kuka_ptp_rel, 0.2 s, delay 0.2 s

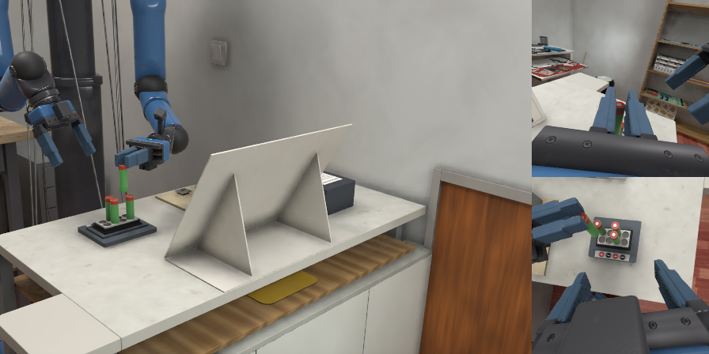R joints -16 3 113 14 -87 -24, 511 -32 174, 39 37 -84, 69 -73 0, 94. L joints 2 -7 89 98 -45 79, 550 79 165, 75 -67 0, -67 -75 0, 17. Torso joints 767. Base. Camera 1901 -62 562, -90 32 -31, 33 94 4

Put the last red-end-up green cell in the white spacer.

L: PTP_REL {A1 0.02, A2 1.56, A3 -6.52, A4 4.70, A5 -1.23, A6 -6.73}
L: GRIP(0.0)
